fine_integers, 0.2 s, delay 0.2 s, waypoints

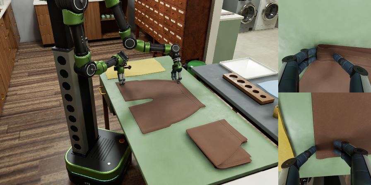R 145 187 818, 0 -1 -100, 60 -80 1, 44, tips 0 -30 145, 12 31 146, -12 31 146. L 544 344 817, 0 0 -100, 61 -80 0, 44, tips 0 31 145, 12 -30 146, -12 -30 146. Base. Camera 772 -1277 1687, -27 81 -52, 95 31 0
14464,18669,81772,29712,9994,3,4405,0,-3006,14467,1152,3114,14610,-1151,3106,14606,54428,34406,81715,29750,10023,25,4374,0,3073,14485,1151,-3003,14631,-1152,-3018,14634,0,0,0

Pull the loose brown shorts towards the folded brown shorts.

14699,18345,81613,29736,10001,30,3568,0,-2410,14422,1151,2444,14590,-1152,2437,14587,54606,34030,81397,29865,9899,6,205,0,840,13827,1151,-1180,14195,-1152,-1140,14198,12,25,-7
